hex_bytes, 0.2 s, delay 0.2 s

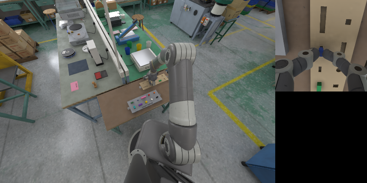R 145 834 587, 0 100 0, -43 0 90, 4, tips 0 -15 176, 30 107 171, 0 12 178, -30 107 170. Base. Head 20 60. Camera 884, 0 87 50, 100 0 0

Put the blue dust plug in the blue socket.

9DF6FA79A800800800FFF8008008008007E68148008008008007D481A800800800800800
